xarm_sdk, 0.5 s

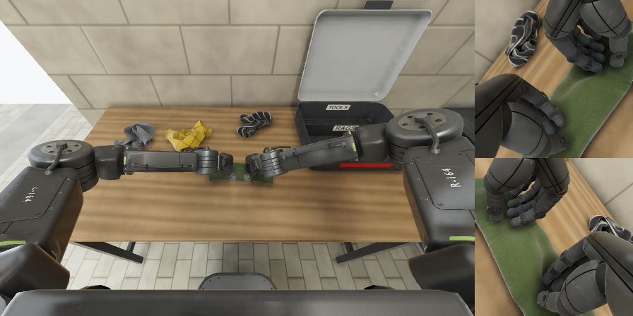R 503 -54 32, 0 0 -100, 93 38 0, 8, tips 12 29 104, 17 50 106, 3 50 105, -11 51 102, -23 52 92. L 505 39 33, 0 0 -100, -93 37 0, 7, tips 12 -29 104, 17 -49 105, 3 -48 104, -10 -50 102, -23 -52 92. Base. Head 0 52. Camera 128 0 603, 61 0 -79, 0 -100 0
right.set_servo_cartesian([502.8, -53.8, 31.7, -179.9, -0.1, 112.3])
right.set_gripper_position(88)
right.move_thumb(12.0, 28.7, 104.5)
right.move_index(17.3, 49.9, 105.7)
right.move_middle(3.3, 49.5, 105.2)
right.move_ring(-10.7, 50.6, 102.4)
right.move_little(-22.9, 51.9, 92.0)
left.set_servo_cartesian([505.0, 38.8, 33.1, -179.9, -0.2, -111.7])
left.set_gripper_position(77)
left.move_thumb(12.2, -28.8, 104.4)
left.move_index(17.4, -49.1, 105.1)
left.move_middle(2.9, -48.4, 104.2)
left.move_ring(-10.2, -50.1, 102.1)
left.move_little(-22.8, -52.0, 92.0)
base.move(0.0, 0.0, 0.0)
head.move(0.0, 52.0)

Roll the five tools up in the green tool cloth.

right.set_servo_cartesian([514.5, -54.2, 31.0, -180.0, 0.0, 112.2])
right.set_gripper_position(72)
right.move_thumb(11.7, 30.4, 104.4)
right.move_middle(3.2, 49.2, 104.9)
right.move_ring(-10.7, 50.5, 102.4)
right.move_little(-23.0, 51.8, 92.0)
left.set_servo_cartesian([516.5, 38.7, 32.9, -179.9, -0.2, -111.6])
left.set_gripper_position(112)
left.move_thumb(12.3, -28.7, 104.4)
left.move_index(17.4, -50.0, 105.1)
left.move_middle(3.0, -53.0, 106.3)
left.move_ring(-10.2, -50.1, 102.2)
left.move_little(-22.7, -52.0, 92.0)
